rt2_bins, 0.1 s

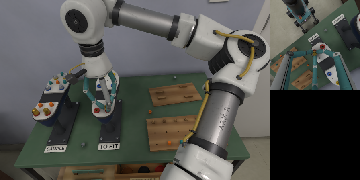R 464 -63 183, -1 1 -100, 91 41 0, 13, tips 0 -15 199, 10 5 200, -11 6 200. Base. Camera 87 -177 590, 74 3 -67, -2 -100 -6

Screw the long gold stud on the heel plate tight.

0 128 128 128 128 128 87 255 128 132 126 124 125 126 132 125 125 128 128 128
